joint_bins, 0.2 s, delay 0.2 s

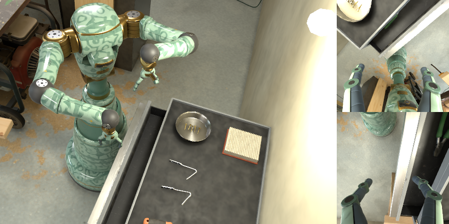R joints 103 33 -102 83 99 -85 -7, 462 -127 1031, 0 0 -100, 57 82 0, 63, tips 0 -38 97, 0 36 98. L joints 104 33 -71 105 -74 111 -12, 351 72 1165, 0 0 -100, 0 -100 0, 83, tips 0 50 96, 0 -49 97. Torso joints 423. Camera 1097 -378 2196, -47 36 -80, 48 87 12

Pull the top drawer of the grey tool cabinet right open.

113 115 126 112 121 138 138 208 128 128 128 128 128 128 128 128 128 128 128 128 128 255 128 128 128 128 128 128 128
